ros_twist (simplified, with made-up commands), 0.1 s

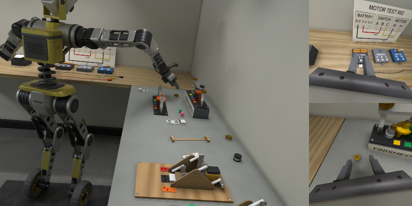R 347 -670 87, 47 -49 -74, -72 -70 0, 52. L 476 350 253, 79 3 -62, 3 -100 0, 17. Base. Camera -1114 -844 535, 91 19 -37, 24 -97 10

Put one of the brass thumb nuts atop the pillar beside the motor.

right_twist: {linear: {x: 0.083, y: -0.027, z: -0.070}, angular: {x: -0.01, y: -0.05, z: 0.41}}
right_gripper: {position: 0.052}
left_twist: {linear: {x: 0.000, y: 0.000, z: 0.000}, angular: {x: 0.00, y: 0.00, z: 0.00}}
left_gripper: {position: 0.017}
cmd_vel: {linear: {x: 0.000, y: 0.000}, angular: {z: 0.00}}
